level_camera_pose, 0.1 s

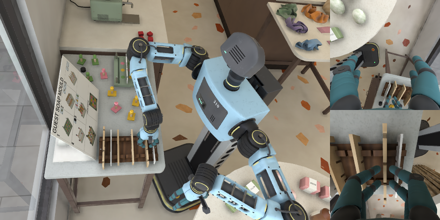R 88 1106 575, 0 100 0, 99 0 12, 17, tips 19 -16 131, 19 16 131, -19 17 131, -19 -17 131. L 250 982 286, 0 100 0, -93 0 -37, 112, tips 19 66 131, 19 -66 131, -19 -66 131, -19 66 131. Base. Camera 2031, 13 81 57, 99 -16 0
R522776394500600500599500512017t500500500i500500500m500500500r500500500 L562745322500600500407500463112t500500500i500500500m500500500r500500500 B500500500

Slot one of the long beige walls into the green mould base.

R522779394500600500599500512015t500503500i500497500m500498500r500503500
